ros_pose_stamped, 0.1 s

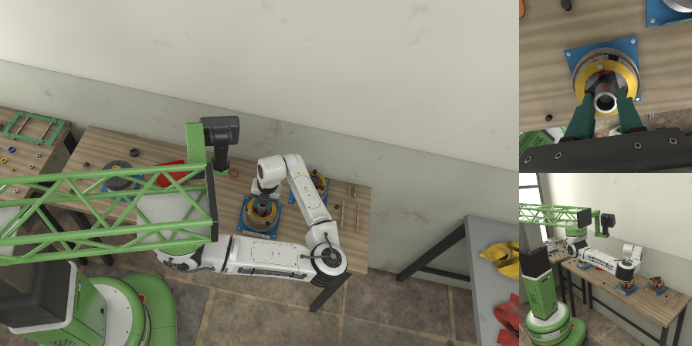R 601 233 112, -1 0 -100, 94 -34 -1, 34. Base. Camera 374 -378 1313, 16 52 -84, 98 -15 10
pose: {position: {x: 0.6005, y: 0.2334, z: 0.1118}, orientation: {x: -0.820, y: -0.573, z: 0.003, w: 0.002}}
gripper: {position: 0.0335}
base: {forward: 0.0000, left: 0.0000, turn_left: 0.000}

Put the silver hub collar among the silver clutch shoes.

pose: {position: {x: 0.6009, y: 0.2334, z: 0.1059}, orientation: {x: -0.819, y: -0.574, z: 0.003, w: 0.001}}
gripper: {position: 0.0276}
